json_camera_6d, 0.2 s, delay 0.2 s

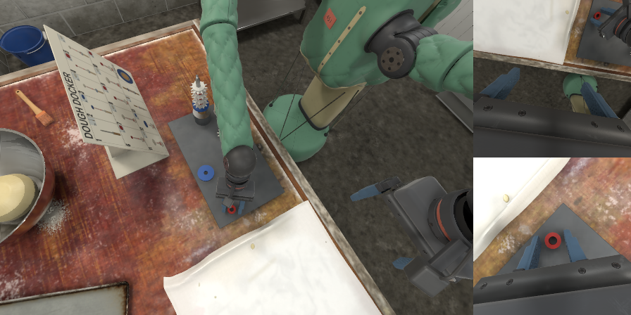R -15 169 692, -12 77 63, -99 -12 -3, 42. L 245 120 359, -8 36 93, -43 -85 29, 110. Camera 737, 8 -36 -93
{"right": {"position": [-0.015, 0.169, 0.692], "rotation": [-0.050, 0.625, -0.779, -0.992, -0.122, -0.035], "gripper": 0.042}, "left": {"position": [0.245, 0.120, 0.359], "rotation": [-0.900, 0.378, -0.218, -0.429, -0.855, 0.291], "gripper": 0.110}}

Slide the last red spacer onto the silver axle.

{"right": {"position": [-0.016, 0.170, 0.693], "rotation": [-0.051, 0.625, -0.779, -0.992, -0.123, -0.034], "gripper": 0.019}, "left": {"position": [0.245, 0.120, 0.359], "rotation": [-0.900, 0.378, -0.218, -0.430, -0.855, 0.290], "gripper": 0.110}}
